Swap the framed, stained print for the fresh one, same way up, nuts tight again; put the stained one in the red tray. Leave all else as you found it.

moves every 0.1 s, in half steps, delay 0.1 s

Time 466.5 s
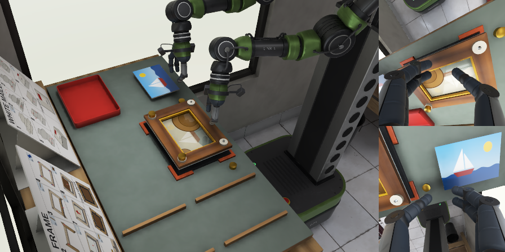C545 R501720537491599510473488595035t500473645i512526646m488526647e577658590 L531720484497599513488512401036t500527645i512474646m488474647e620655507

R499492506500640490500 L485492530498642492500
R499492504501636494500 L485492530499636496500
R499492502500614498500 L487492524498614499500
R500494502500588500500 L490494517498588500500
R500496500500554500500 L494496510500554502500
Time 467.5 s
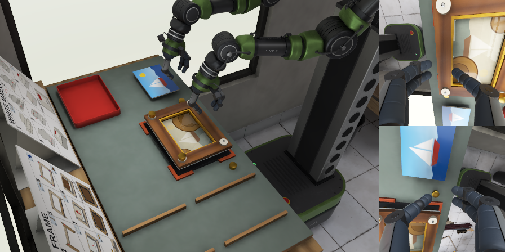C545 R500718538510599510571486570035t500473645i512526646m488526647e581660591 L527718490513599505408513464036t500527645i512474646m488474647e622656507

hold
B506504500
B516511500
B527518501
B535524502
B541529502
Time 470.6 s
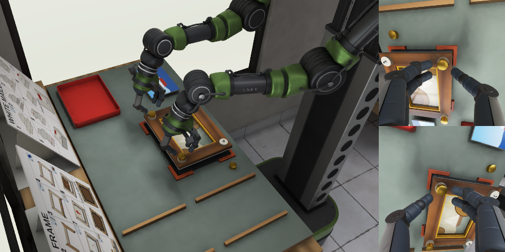C545 R479723494510599510570486570031t500476645i512524646m488524646e559660547 L506723446513599505408514463031t500525645i512476646m488476646e600656464

R502534500 L502534500
R502520500t500499500 L502520500m500499500
Li500500501
hold
hold
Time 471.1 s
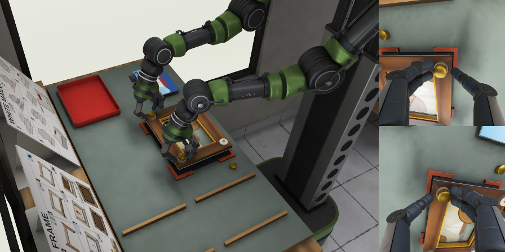C545 R479729493510599510570486570031t500476645i512524646m488523646e559660546 L506729446513599505408514463031t500525646i512477646m488476646e599656464

hold
hold
Rt500508500i500493500m500493500 L502498500500498500500t500494499i500506499m500508500
Rt500502500i500499500m500499500 Lm500511500
Rt500506498i500496499m500496499 Lt500494500i500506500
R502498501500494500500t500505500i500496500m500501500 L502498500500494500500t500495500i500505500m500499500
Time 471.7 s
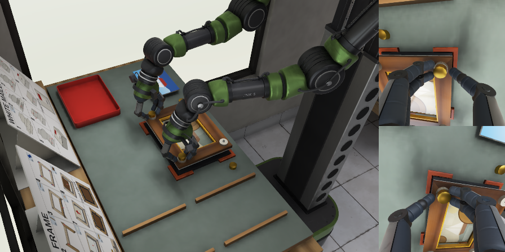C545 R479729493510599510570486570024t500480645i512521646m488521646e559660546 L506729446513599505408514463024t500521645i512480646m488480647e599656464

R502498500500476500500t500504500 L502500500500476500500t500495500i500504500
R502500500500450500500t500503501i500497501 L501500498500450500500t500498499i500502499m500504498
R504500499500412500500t500501500i500501500 L504500499500412500500t500494497i500504498m500511497
R506500501500380500500t500504498i500497498m500496499 L504500499500380500500t500491496i500507497m500514496
R506498501498358500500t500506497i500496498m500495499 L504498499500356500500t500490496i500507497
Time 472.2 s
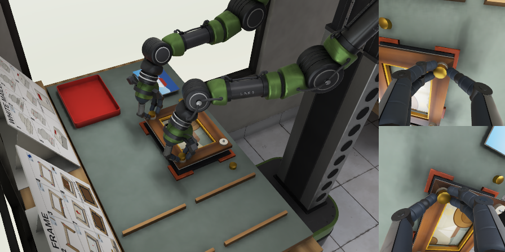C545 R480729494507599513545485588020t500483646i512518647m488521646e557659546 L506729446511599509424515437017t500517645i512485646m488482647e597654464

R506496499498346500500t500508497i500495499m500494499 L504496499498346500500t500489496i500507498m500513496
R508498500498342499500t500509497i500495499m500495499 L504496499496342501500t500487495i500508498m500514496
R506496501498342499500t500510496i500494498m500494498 L504496499496342501500
R507496502498342499500t500511496i500494498m500493498 L504496499496340499500
R505496505498342499500t500512495i500494498m500492497 L504496499498340499500i500508497
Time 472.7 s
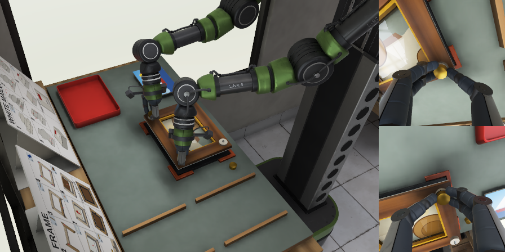C545 R480729493493599514456485588016t500484645i512515645m488519646e550655544 L507729446499599515506515401015t500516645i512486646m488483647e590649465

R503496505500340498500t500513495i500494498m500491497 L504496499498340499500
R501496506501342498500 L504496499498342499500
R501496506501342498500m500492498 L502496500499342496500
R500496508503342497500 L501496498499340496500
R499496506504342499500 L501496498501340498500
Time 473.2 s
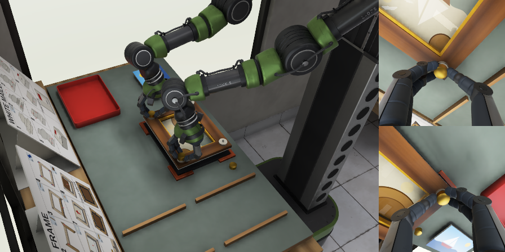C545 R481729494485599498401485492015t500484645i512514645m488518646e542647536 L507729447486599505594515469015t500517645i512486646m488484647e575635461

R498494507504342499500 L503496497501340498500
R495496505502342501500 L503496497502340500500
R493496504502342501500 L501496498502340500500
R493494504502340501500 L501496498502340500500i500506498m500511496
R492494502503340503500 L501496498502340500500
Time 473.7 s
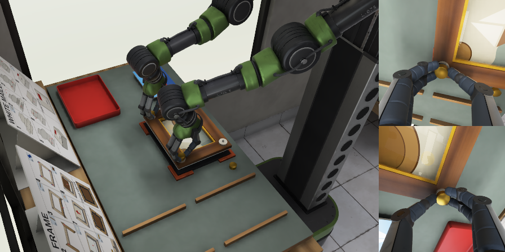C545 R481729494495599485461485409015t500484645i512514645m488518646e546649534 L506729447490599489571515568015t500518645i512487645m488484647e579638457

R492494500503340503500 L501496498502340501500
R491494498503340505500 L501496498502340501500
R493494496501340506500 L501496498502340501500
R493494496501340506500 L501496498503340503500
R494494493499340506500 L501496496503340503500
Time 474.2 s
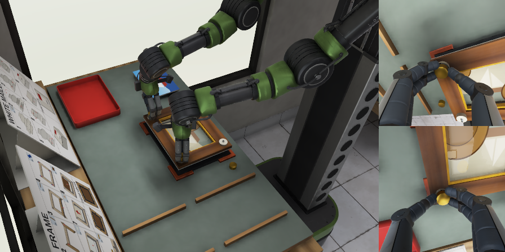C545 R480729495511599488562484423015t500484645i512514645m488518646e554655539 L506729447505599485473516595015t500518645i512487645m488484647e591649458

R496494493499342504500 L501496496501342504500
R498494492497344505500 L501496496501344504500
R500494492497350505500 L501496498501350506500
R500494492498388507500 L501496498501388506500
L500496498499434506500
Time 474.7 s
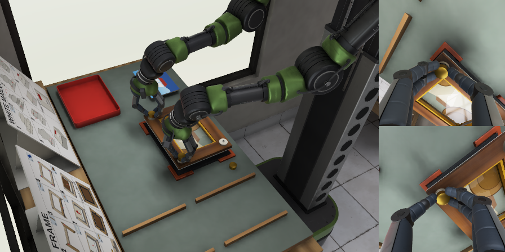C545 R479729495517599502598483508015t500484645i512514645m488518646e559659544 L506729446515599495406516532015t500517645i512487645m488484647e598654461

Lt500490496i500502500m500509497
hold
Li500502499
Li500504498m500510496
R502498500500500500500 Lm500511496
